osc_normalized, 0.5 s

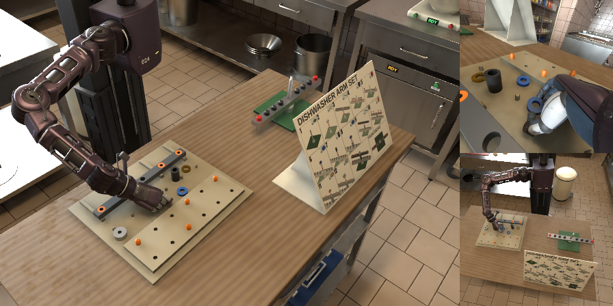R 431 -377 7, -4 50 -87, 99 12 3, 19, tips 15 16 90, 14 59 91, 5 36 62, -8 34 56, -18 33 50. Base. Camera 987 -953 913, -36 64 -68, 86 51 1

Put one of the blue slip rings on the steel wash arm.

[-0.002, 0.003, 0.001, 0.000, 0.000, 0.000, 0.95, 0.001, 0.033, -0.009, 0.009, -0.026, -0.012, 0.000, 0.000, -0.019, 0.000, 0.000, -0.013, -0.002, 0.000, -0.010, 0.000, 0.000, 0.000]
